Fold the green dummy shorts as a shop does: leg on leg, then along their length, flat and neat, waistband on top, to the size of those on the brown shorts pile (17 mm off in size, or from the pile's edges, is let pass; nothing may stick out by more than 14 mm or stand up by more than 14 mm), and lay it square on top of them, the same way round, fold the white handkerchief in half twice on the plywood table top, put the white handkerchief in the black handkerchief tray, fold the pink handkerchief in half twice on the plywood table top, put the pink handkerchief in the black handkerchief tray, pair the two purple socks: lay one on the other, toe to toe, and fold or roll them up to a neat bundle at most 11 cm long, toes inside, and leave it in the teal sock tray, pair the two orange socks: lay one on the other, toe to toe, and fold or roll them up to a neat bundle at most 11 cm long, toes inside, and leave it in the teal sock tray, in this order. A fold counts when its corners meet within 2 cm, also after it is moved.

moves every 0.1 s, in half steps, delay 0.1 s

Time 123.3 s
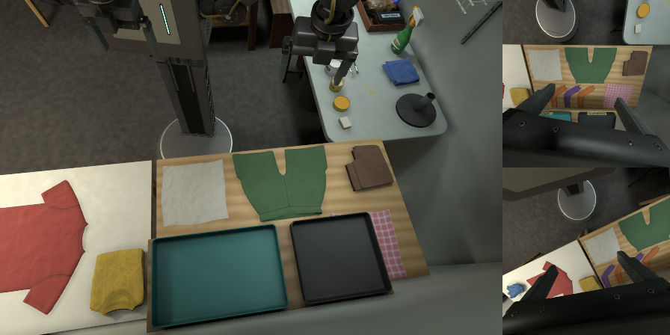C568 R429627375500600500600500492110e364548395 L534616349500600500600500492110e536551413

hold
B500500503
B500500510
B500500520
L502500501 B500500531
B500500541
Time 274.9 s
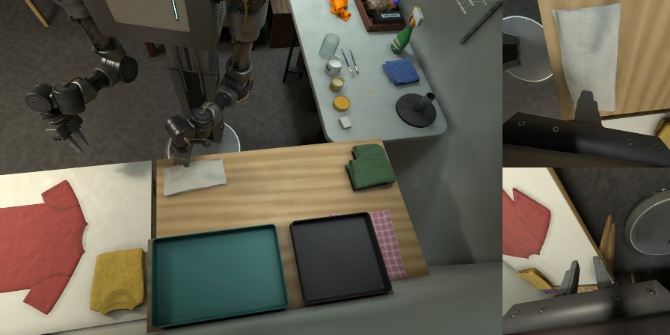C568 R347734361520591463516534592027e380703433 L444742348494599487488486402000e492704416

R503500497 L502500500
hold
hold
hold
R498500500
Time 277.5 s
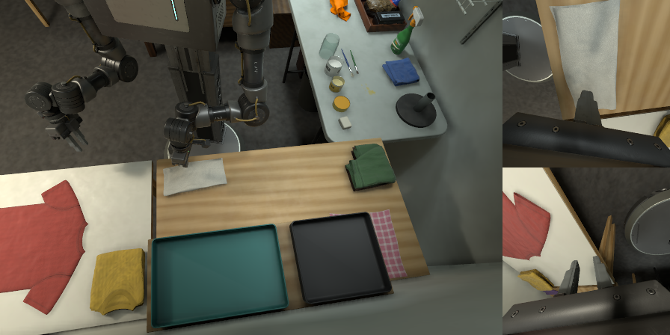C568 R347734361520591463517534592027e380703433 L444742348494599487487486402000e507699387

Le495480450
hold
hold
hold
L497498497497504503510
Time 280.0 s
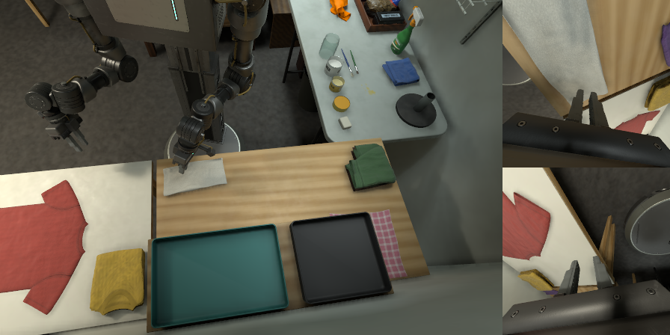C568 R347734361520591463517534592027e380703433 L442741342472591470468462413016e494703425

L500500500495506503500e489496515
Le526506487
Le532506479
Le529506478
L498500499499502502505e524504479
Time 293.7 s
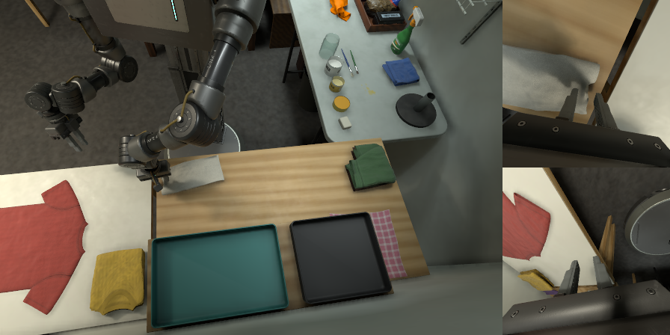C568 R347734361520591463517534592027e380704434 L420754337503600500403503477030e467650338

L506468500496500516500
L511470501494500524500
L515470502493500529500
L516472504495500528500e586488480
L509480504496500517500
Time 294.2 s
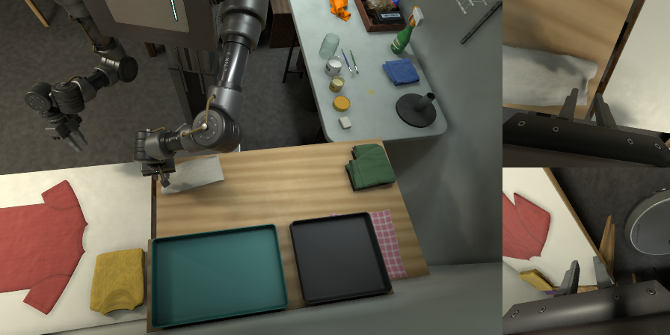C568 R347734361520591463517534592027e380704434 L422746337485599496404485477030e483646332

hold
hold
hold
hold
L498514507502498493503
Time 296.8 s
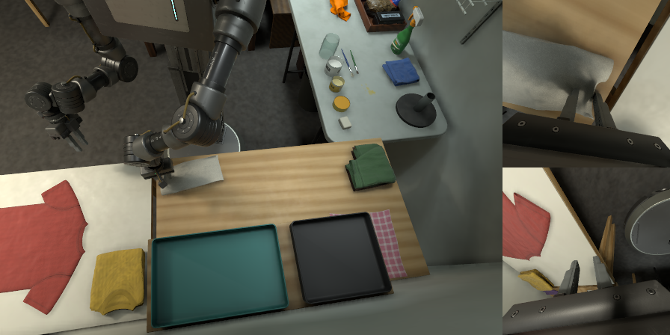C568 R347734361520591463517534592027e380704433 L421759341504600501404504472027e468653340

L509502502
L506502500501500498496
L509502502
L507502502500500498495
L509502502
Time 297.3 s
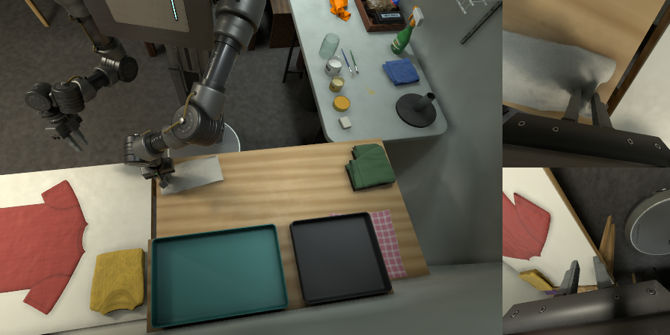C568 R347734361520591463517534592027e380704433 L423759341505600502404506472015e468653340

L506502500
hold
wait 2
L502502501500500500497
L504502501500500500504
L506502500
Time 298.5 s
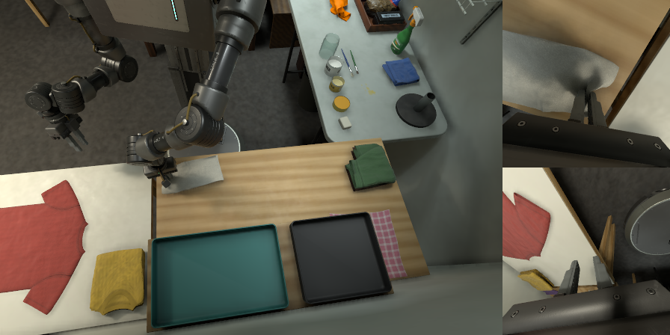C568 R347734361520591463517534592027e380704433 L425759342506600501404506472008e470653339

L500502502500500500490
hold
L500502500
hold
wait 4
L505488503500500502500
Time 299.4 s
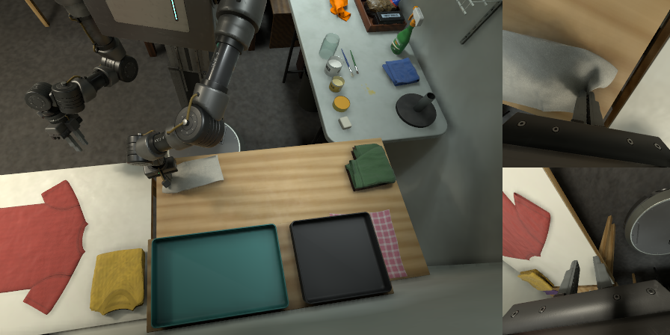C568 R347734361520591463517534592027e380704433 L425759342506600501404506472002e470653339

L509472504500500506500
L516458504497500513500
L520452505494500518500
L525448508493500520500
L530450511493500522500
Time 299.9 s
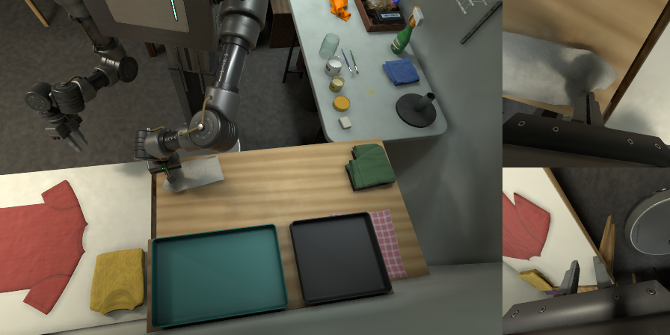C568 R347734361520591463517534592027e380704433 L429750343496600498404496472002e480649334

L536456513494500524500e601478482
L539462515492500527500e605484490
L528476511
L512490505498500509500
L498498500500500502500
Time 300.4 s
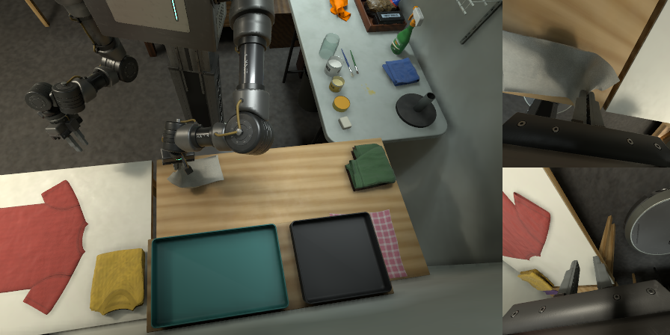C568 R348734361520591463517534592027e380704433 L436741346479597493407478472002e502645330

hold
hold
L502500500
hold
L504500499
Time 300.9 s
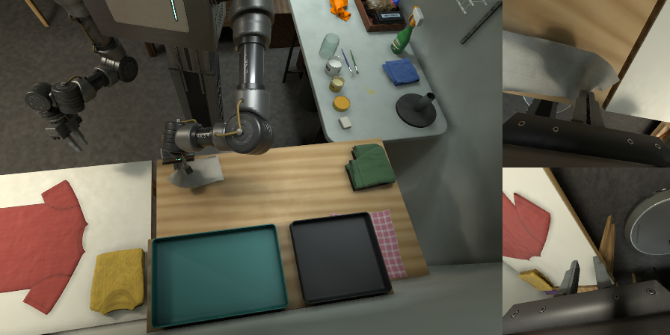C568 R347734361520591463517534592027e380704434 L436741346478597494407478472002e503645330

L502500500
hold
hold
hold
L512494505497500511500
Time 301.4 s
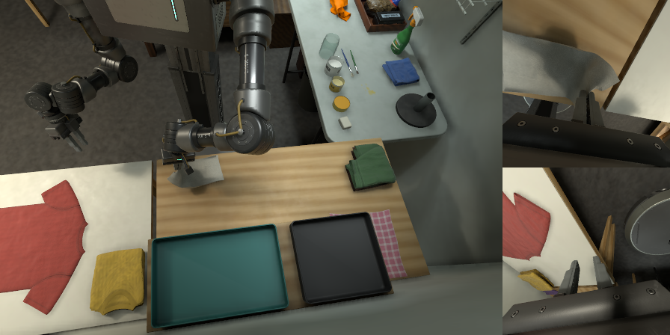C568 R347734361520591463517534592027e380704434 L437741346478597494407478472002e503645330

L523486509493500520500
L532484512492500527500
L534486512492500527500
L532492512491500529500
L530494511491500529500
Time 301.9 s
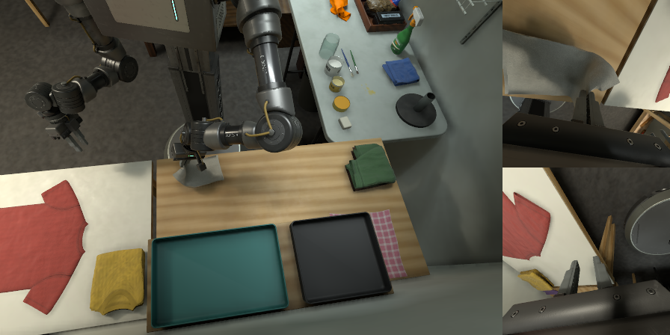C568 R347734361520591463517534592027e380704433 L443738348462592489412460474002e521647333

L530496511491500529500
L532496510491500529500
L532498512491500531500
L532502510491500531500
L532506510489500530500
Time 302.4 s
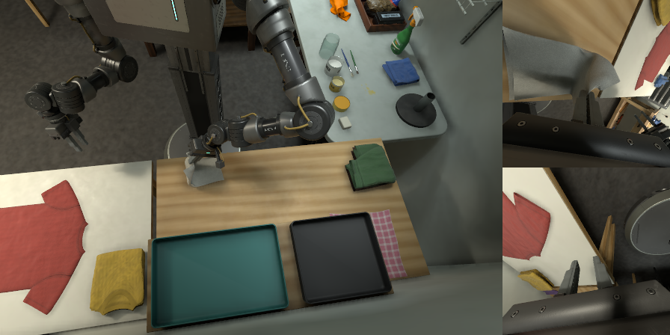C568 R347734361520591463517534592027e380704433 L451737351440578483425438477002e547654349

L531508509489500530500
L530510511490500527500e538514552
L527510510492500527500
L525514510492500525500
L530522511493498522500
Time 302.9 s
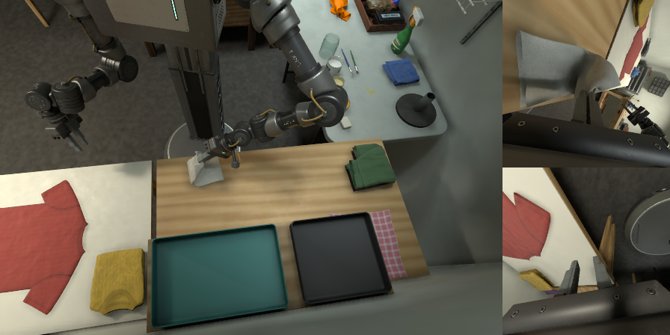C568 R347734361520591463517534592027e380703433 L458740353423560478442420483002e560658363

L536532513
L537538515499500502500
L525528510
hold
hold
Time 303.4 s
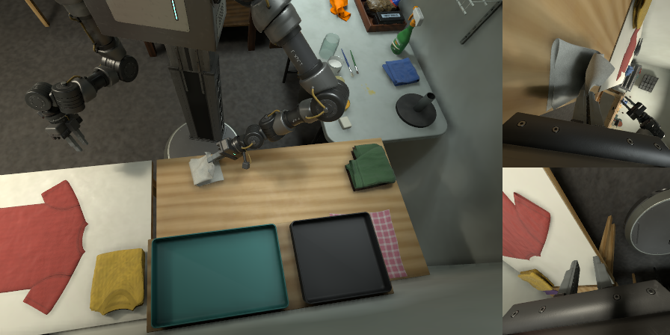C568 R347734361520591463517534592027e380703433 L466747355420554476448416485002e563661371

hold
L500500500
hold
L498500500
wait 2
L498500500
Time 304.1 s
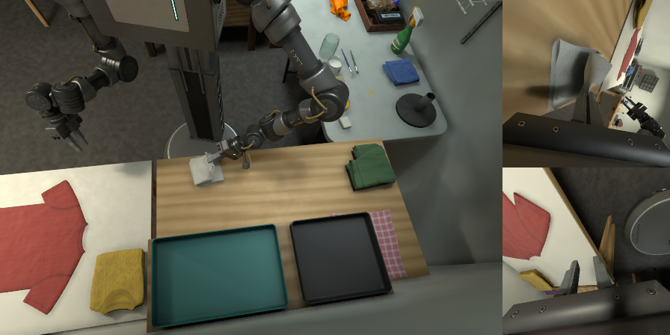C568 R347734361520591463517534592027e380703433 L465747355420555476448416485002e563662370

hold
hold
L505510503501502498500
L511520503503504495500
L511524503502504493500
L511522503502504493500
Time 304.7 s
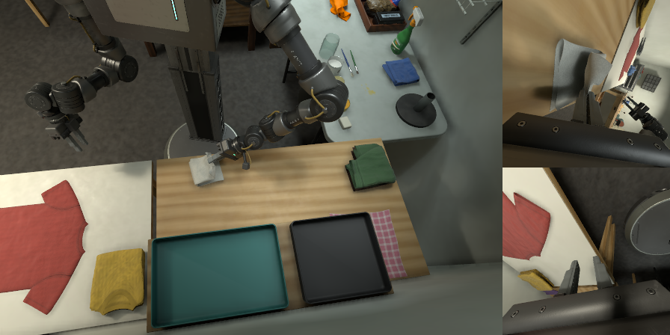C568 R347734361520591463517534592027e380703433 L466749356420556477446417484002e562662370

L509520504500502494500
L507520502500500494500
L505520503500500494500
L505516503501500496500
hold
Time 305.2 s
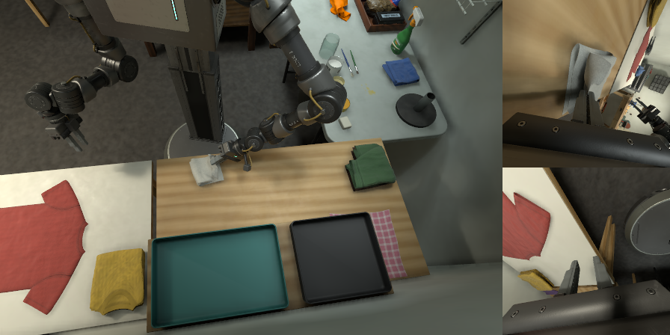C568 R347734361520591463517534592027e380703433 L468754357423561479441420485002e561663370

L500504502
hold
L500500500
hold
L498498500500500500510
L496496499500500500506
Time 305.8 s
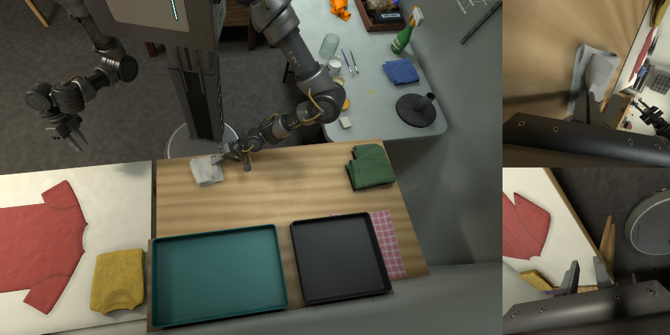C568 R347734361520591463517534592027e380703433 L469755357424561479441421484002e561663370

L495494497500500500510
L496494499
L500494500
L507496502
L513498503
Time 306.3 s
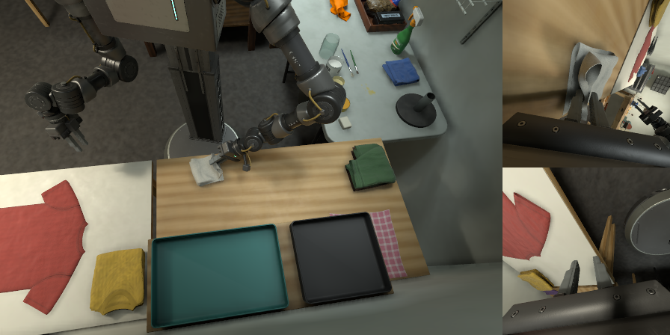C568 R347734361520591463517534592027e380703433 L468754357424561479441421484014e561663370

L520500505
L524498506e513488501
L529498509
L533496508
L538496511
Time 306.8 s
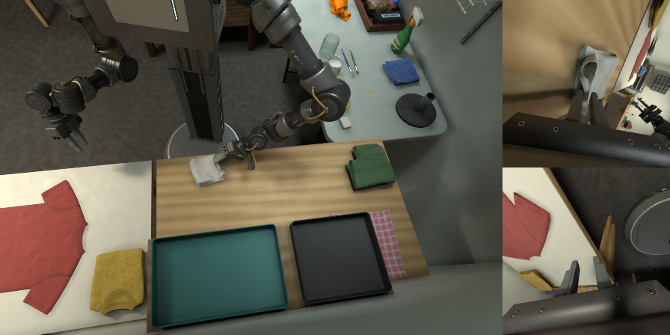C568 R347734361520591463517534592027e380704434 L473754358424561479441421484014e564661370

L536490511501500496500
L534484510504500491500
L529470509505500486500
L529460509504500484500
L522462507503502487500
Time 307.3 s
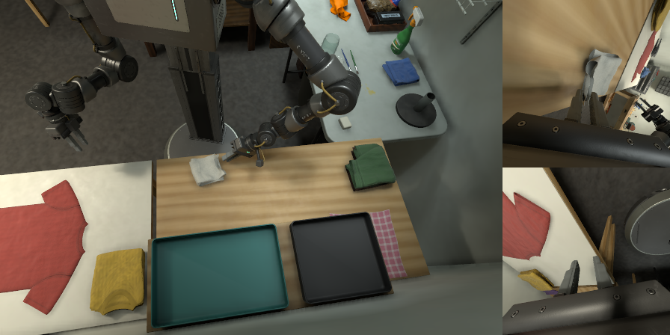C568 R347734361520591463517534592027e380704434 L482750360427566480436425483014e570654373

L511478503502502491500
L502494501
hold
hold
L486500502505500488495
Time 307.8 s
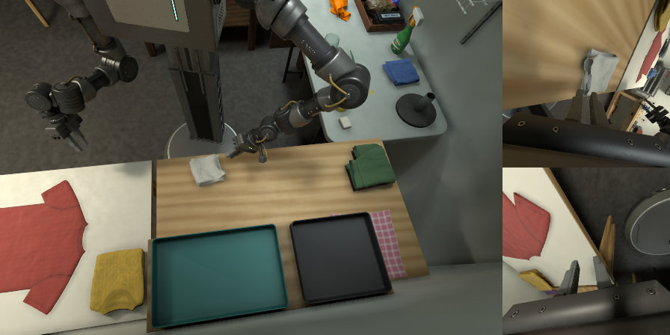C568 R347734361520591463517534592027e380704433 L485745361432571482431429482014e574648373

L473500501508500475493
L465496501509500469500
L465498501508500467495
L468498502510500468500e443502430
L468500502510500468500e428500420
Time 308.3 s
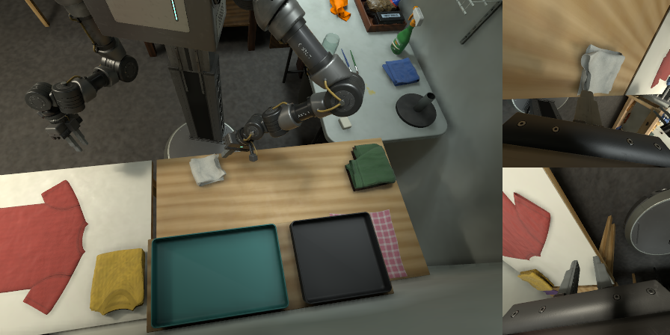C568 R347734361520591463517534592027e380704434 L479745362446583486420445479000e568649365

L466502503510500466500
L464506503509500465500
L462510504509500465500
L464514503509500465500
L468518504509500465500
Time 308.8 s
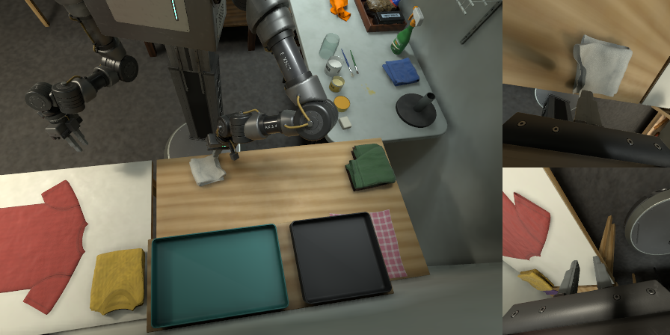C568 R347734361520591463517534592027e380703433 L470746362472596493408471475000e544650344

L476522504510500466500
L486534503507500471500
L495544505506500476500
L511540510
L523526509e501512506
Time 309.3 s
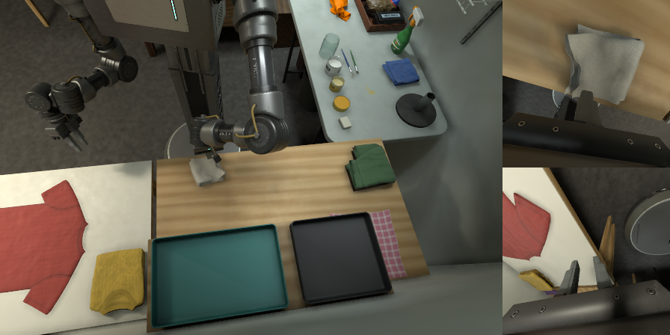C568 R347734361520591463517534592027e380703433 L465753363498600499403497474000e513653335

L531518509
L527516508
L516510506
L504502501
L496482493
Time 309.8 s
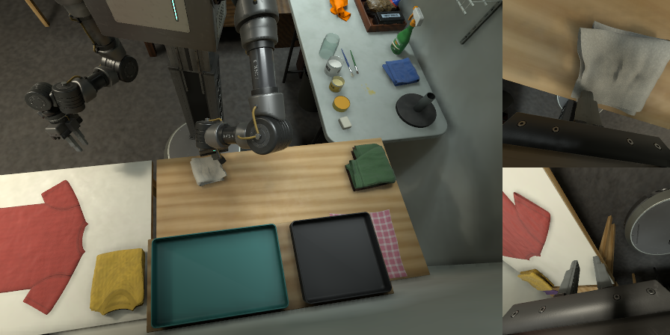C568 R347734361520591463517534592027e380704434 L471758365500600500403500474000e516655336

L489466480
L483470459
L480490447
L489508457
L503518479
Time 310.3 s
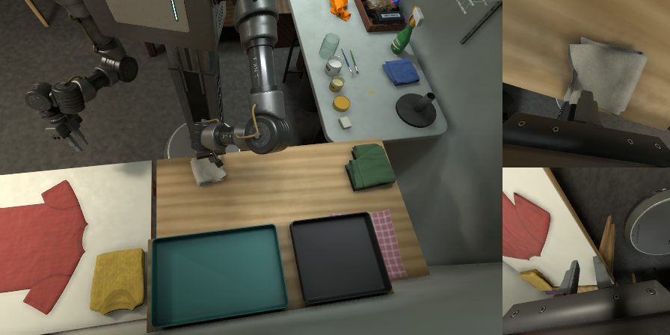C568 R347734361520591463517534592027e380704434 L468753358500600500403500474000e515651334

L518518497
L526514506
L525512508
L520512505
L511508503
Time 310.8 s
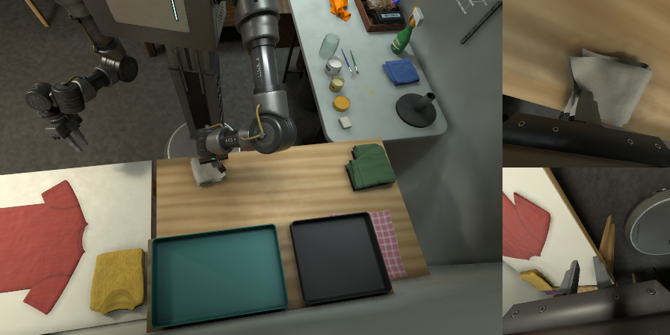C568 R347734361520591463517534592027e380704434 L471757356500600500403500474000e519652335

L504500501
L502478493e499478490
L510458481
L524460459
L535478443
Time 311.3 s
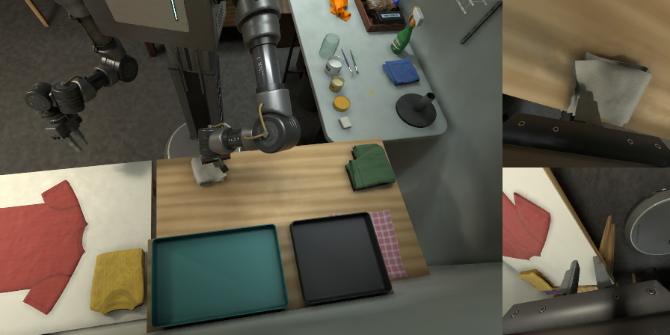C568 R347734361520591463517534592027e380703433 L473754355500600500403499474000e521648334

L530504449
L518522464
L506532476
L500532477
L498522486
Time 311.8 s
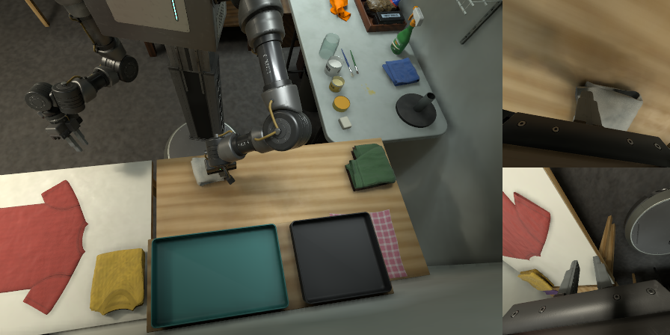C568 R347734361520591463517534592027e380703433 L479755344500600500403500474000e526646334

L499512494
hold
L500498500
L498474500
L494448501
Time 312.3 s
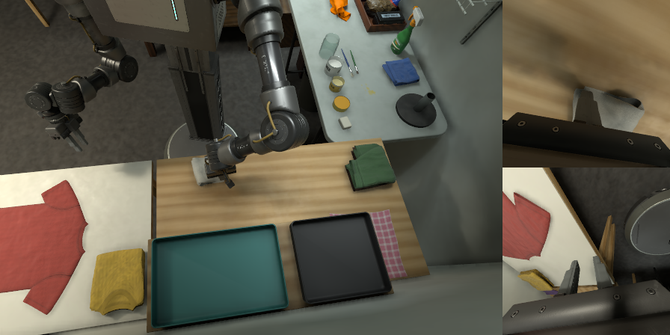C568 R347734361520591463517534592027e380703433 L479758342500600500403500474000e525647335

L482434503498500509500
L469438506496500517500e528464495
L451444511493500522500e522474498
L441450513493500522500e512482497
L457468509496500516500
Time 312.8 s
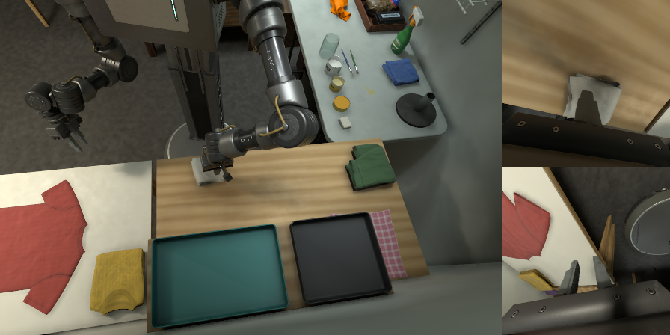C568 R347734361520591463517534592027e380703433 L473744343490599497404490475000e530639333

L481488505
L496498501
hold
hold
L502522522502500493500
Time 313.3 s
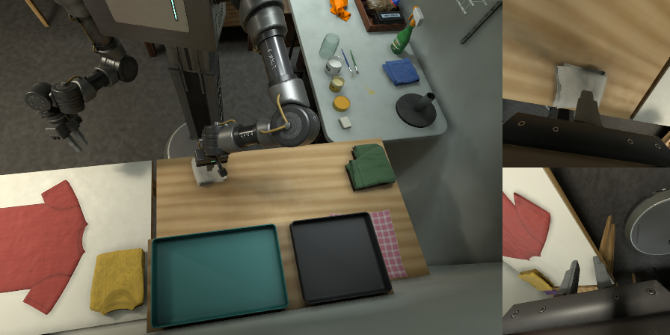C568 R347734361520591463517534592027e380704433 L467740345483598495405483475000e530638333

L505544542504500484500
L503556545505500480500
L501554529506500482500
L502556514504500484500
L503552505503500489500
